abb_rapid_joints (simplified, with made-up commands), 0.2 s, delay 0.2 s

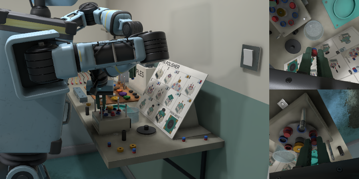R joints 107 7 -108 126 -110 61 -126, 257 67 110, 11 30 -95, -94 34 0, 13. L joints 126 29 -111 106 110 -77 25, 421 116 228, 1 0 -100, 71 71 0, 13. Torso joints 507. Base. Camera -45 -1129 529, 34 90 -27, 93 -36 1
T_ROB_R: MoveAbsJ [107.3,7.5,-107.6,126.1,-109.7,60.7,-125.9], v10, fine, tool0;
T_ROB_R: g_MoveTo 12.6;
T_ROB_L: MoveAbsJ [126.5,29.3,-111.4,106.1,110.0,-76.7,25.1], v10, fine, tool0;
T_ROB_L: g_MoveTo 12.6;
Set_torso [507.5];
Set_base [0.0,0.0,0.0];

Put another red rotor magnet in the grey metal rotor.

T_ROB_R: MoveAbsJ [106.7,7.4,-108.2,125.9,-110.7,60.5,-125.7], v20, fine, tool0;
T_ROB_R: g_MoveTo 9.7;
T_ROB_L: g_MoveTo 9.7;
Set_base [-0.2,0.1,0.0];
